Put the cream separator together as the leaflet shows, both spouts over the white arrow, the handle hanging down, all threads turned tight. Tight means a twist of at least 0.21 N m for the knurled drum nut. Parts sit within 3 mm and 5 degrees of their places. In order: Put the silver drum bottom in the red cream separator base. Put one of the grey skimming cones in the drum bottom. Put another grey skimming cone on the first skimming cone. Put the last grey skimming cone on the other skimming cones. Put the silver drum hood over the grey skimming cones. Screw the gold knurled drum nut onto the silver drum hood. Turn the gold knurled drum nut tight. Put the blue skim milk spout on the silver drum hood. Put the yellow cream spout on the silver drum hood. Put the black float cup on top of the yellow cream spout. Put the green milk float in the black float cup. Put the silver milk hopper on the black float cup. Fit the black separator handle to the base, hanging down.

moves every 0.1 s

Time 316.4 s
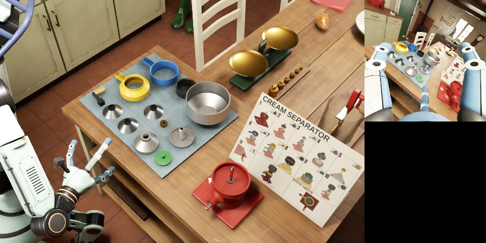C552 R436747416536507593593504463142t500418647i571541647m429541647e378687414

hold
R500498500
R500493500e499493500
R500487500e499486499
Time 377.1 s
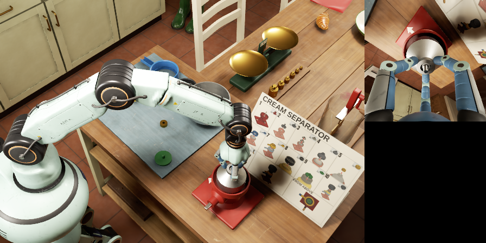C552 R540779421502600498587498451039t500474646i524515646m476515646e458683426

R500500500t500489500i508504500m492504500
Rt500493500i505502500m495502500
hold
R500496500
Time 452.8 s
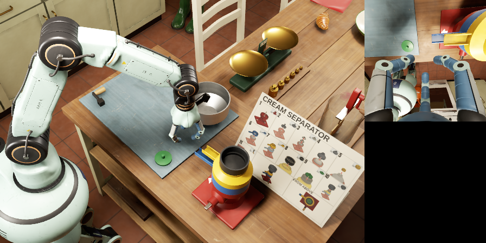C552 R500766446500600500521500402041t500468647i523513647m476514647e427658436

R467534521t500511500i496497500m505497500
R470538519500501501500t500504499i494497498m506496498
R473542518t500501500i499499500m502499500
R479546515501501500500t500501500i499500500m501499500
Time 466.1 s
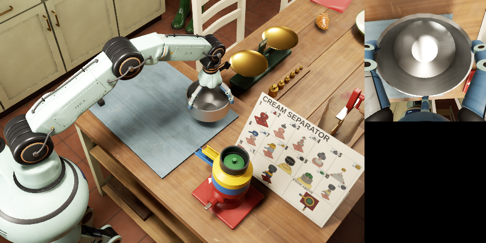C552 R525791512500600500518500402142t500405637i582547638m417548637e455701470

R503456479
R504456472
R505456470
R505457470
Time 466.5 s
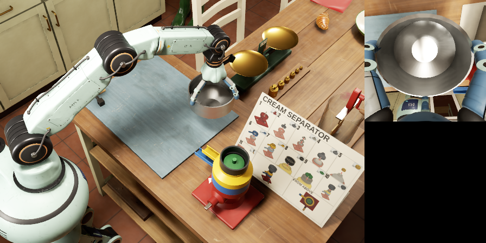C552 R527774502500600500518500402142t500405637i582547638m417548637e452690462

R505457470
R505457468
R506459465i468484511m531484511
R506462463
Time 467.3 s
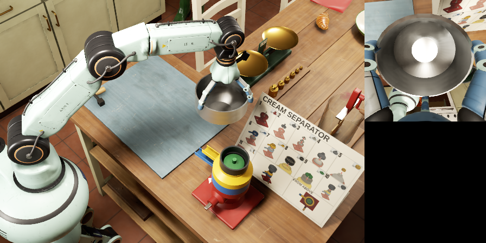C552 R533741468500600500519500402142t500405638i581547638m417548637e449677446

R507475454
R508480452
R508486450
R508491450
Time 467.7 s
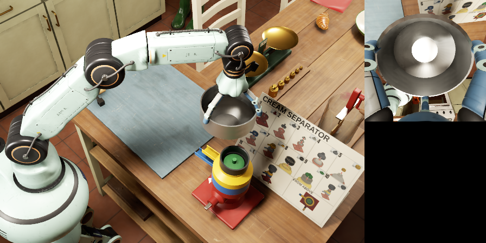C552 R537733446500600500519500402142t500405638i581547638m417548637e450675437

R509494449
R509496449m531485511
R508497453
R506498460
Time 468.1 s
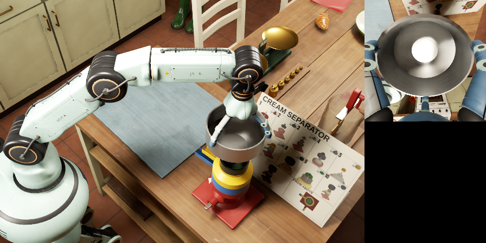C552 R541732425500600500519500402142t500406638i581547638m417548637e454678427

R504502476
R502506490
R500504498
hold
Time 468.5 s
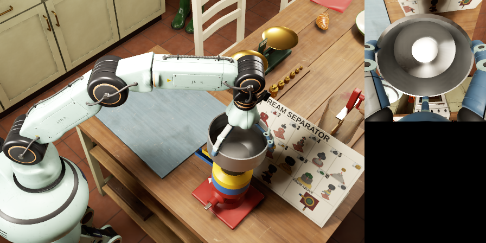C552 R542734421500600500519500402142t500406638i581547638m417548637e455679424

R499499500
hold
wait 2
R500503500
R500507500t500519508i467484511
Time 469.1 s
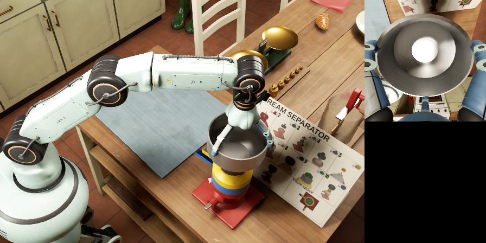C552 R541734421500600500519500402142t500406638i581547638m417548637e455679424

R500508500
R500507500
R500507500
R500505500
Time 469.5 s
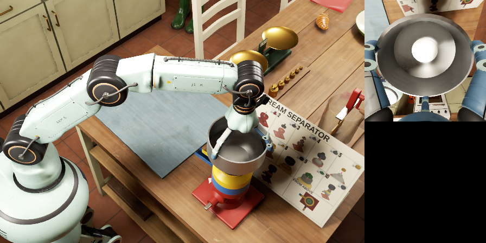C552 R542738421500600500519500402142t500405638i581547638m417548637e455679425

R499503500
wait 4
Rt500510505i484492508m515493508
R500500500t500500501i500500501m500500501
Rt500498498i502501498m498501499
Rt500496497i503502498m496502498
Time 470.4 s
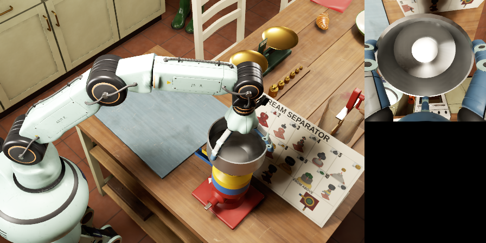C552 R541739421500600500519500402142t500403637i584548637m415549636e454678425

Rt500489491i510506493m491505494
Rt500487490i513508491m489506492
Rt500491493i510506493m493504495
Ri504502497
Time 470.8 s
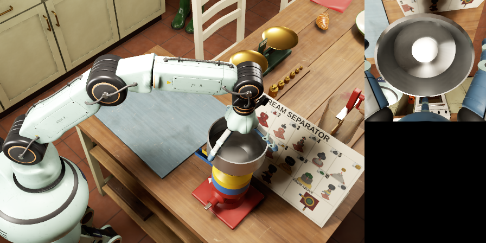C552 R541739421500600500519500402142t500392628i596556629m405555629e454678425

R500496500
R500488500
R496480503500495500500t500512510i488493508m512493508
R490474508500488500500i488493508
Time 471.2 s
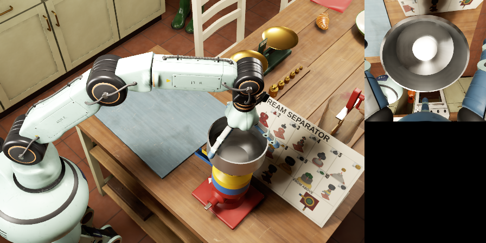C552 R541734421500600500522500402142t500393629i594554630m406554630e454678425

R480478516500478500500t500511509
R470488524500467500500t500513509i492495506m509495507
R465496529500460500500t500512508i490494508m510495508
R463499530500458501500t500511507i490495507m509495507
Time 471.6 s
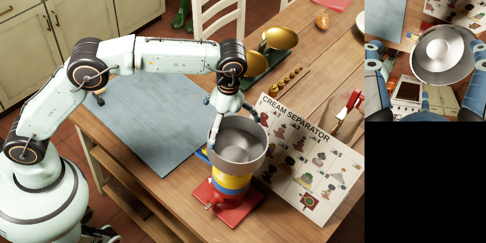C552 R531728429501600500557500418142t500407640i583547638m418547638e441667429

R464500529500458501500t500509505i489494507m511494507
R464500529500458500500t500508503i490494504m511494504
R464499530500459500500t500507502i491495503m510494503
R464499530500459501500t500506500i490494501m510494501
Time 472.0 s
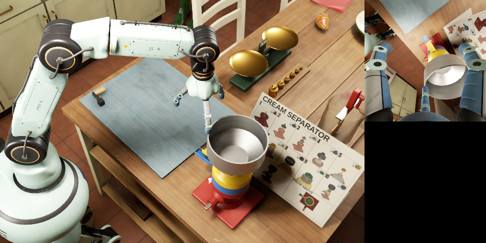C552 R513728444501600500597499477142t500420647i569540646m432539646e426657434

R464502529500459501500t500504500i489494500m511494500
R464506530500458501500t500505500i490494500m510494500
R464512530500458501500t500510500i490494500m510494500
R464519530500458501500t500510500i489494500m510494500
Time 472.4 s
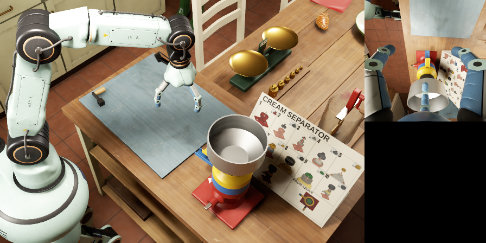C552 R497731457501600500592500539119t500428647i557533647m444532647e413652436

R463525530500458501500t500509500i489494500m510494500
R464529529500459501500t500508500i490494500m510494500
R465531529500459500500t500508500i490494500m510494500
R465532530501458500500t500509500i489494500m510494500
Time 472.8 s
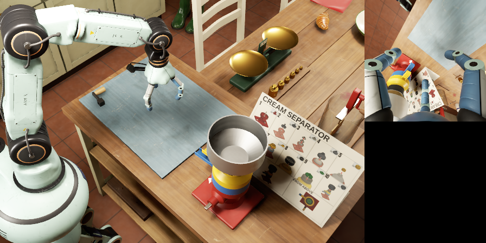C552 R480743470501600499549500587093t500439647i544526647m456525647e405650437

R464532530501459501500t500509500i490494500m510494500
R464531530500459501500t500510500i490494500m510494500
R464531530500459500500t500509500i490494500m511494500
R463532531500458500500t500510500i490494500m510495500
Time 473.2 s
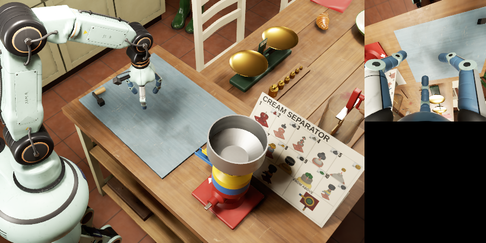C552 R464758483500600499488501599067t500451647i533519647m467519647e403650440

R463532530500457501500t500512500i496498500m505498500
R464532530501459501500t500512500i496498500m504498500
R464532530501459500500t500512500
R464532530501459500500t500503499i495497499m505496499
